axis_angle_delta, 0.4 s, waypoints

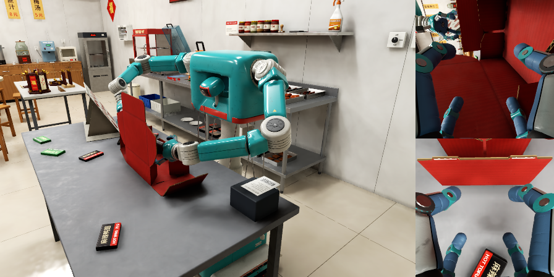R 440 -249 131, -1 57 -82, 70 -58 -41, 74, tips 0 -44 123, 44 0 123, 0 44 123, -44 0 123. L 442 105 119, 3 -97 -25, -69 16 -71, 88, tips 0 51 123, 50 0 123, 0 -50 123, -51 0 123. Base. Camera 882 1049 547, -54 -77 -35, -82 58 -1

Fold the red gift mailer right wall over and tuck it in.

right position: 0.2 0.9 -7.3; rotation: 1.00 -0.01 -0.01 19.9; gripper: 7.5; thumb: 0.0 0.0 0.0; index: 0.0 0.0 0.0; middle: 0.0 0.0 0.0; ring: -0.1 0.0 0.1
left position: -0.2 0.3 -1.3; rotation: 0.36 0.93 0.03 1.3; gripper: 9.3; thumb: 0.0 0.5 0.0; index: 0.0 0.0 0.0; middle: 0.0 0.0 0.0; ring: -2.2 0.0 -0.4
base: 0.0 0.0 0.0
